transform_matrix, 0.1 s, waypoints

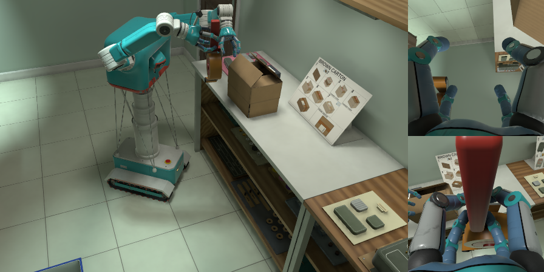R 577 -414 524, 82 44 -36, 5 -70 -72, 27, tips 0 -18 123, 22 0 122, 0 23 123, -19 0 122. L 571 -118 341, 30 -57 -76, 37 81 -45, 90, tips 0 51 123, 52 0 124, 0 -52 123, -51 0 124. Base. Camera 949 -1743 1112, -23 75 -61, 95 31 2
right matrix: 0.563 0.054 0.824 0.577 -0.571 -0.696 0.435 -0.414 0.597 -0.716 -0.362 0.524; gripper: 0.027; thumb: 0.000 -0.018 0.123; index: 0.022 0.000 0.122; middle: 0.000 0.023 0.123; ring: -0.019 0.000 0.122
left matrix: -0.876 0.375 0.302 0.571 0.149 0.808 -0.569 -0.118 -0.458 -0.454 -0.764 0.341; gripper: 0.090; thumb: 0.000 0.051 0.123; index: 0.052 0.000 0.124; middle: 0.000 -0.052 0.123; ring: -0.051 0.000 0.124
base: 0.000 0.000 0.000

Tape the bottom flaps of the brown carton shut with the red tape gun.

right matrix: 0.559 0.044 0.828 0.575 -0.579 -0.694 0.427 -0.414 0.594 -0.718 -0.363 0.525; gripper: 0.012; thumb: 0.002 0.007 0.107; index: -0.020 0.006 0.087; middle: 0.006 -0.022 0.079; ring: 0.015 0.007 0.093
left matrix: -0.876 0.374 0.304 0.570 0.147 0.808 -0.571 -0.118 -0.459 -0.456 -0.763 0.341; gripper: 0.089; thumb: 0.000 0.051 0.124
base: 0.031 -0.008 0.213
